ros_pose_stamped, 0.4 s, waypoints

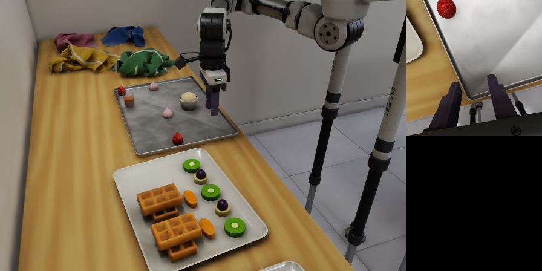R 614 55 92, 1 1 -100, 4 -100 -1, 36. Base. Camera 799 929 583, -15 -82 -55, -98 19 -2
pose: {position: {x: 0.6141, y: 0.0555, z: 0.0920}, orientation: {x: -1.000, y: -0.021, z: -0.004, w: 0.004}}
gripper: {position: 0.0359}
base: {forward: 0.0000, left: 0.0000, turn_left: 0.000}

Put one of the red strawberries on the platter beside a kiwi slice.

pose: {position: {x: 0.5914, y: -0.1004, z: 0.0578}, orientation: {x: -0.997, y: -0.082, z: 0.001, w: 0.000}}
base: {forward: -0.0001, left: 0.0000, turn_left: 0.000}
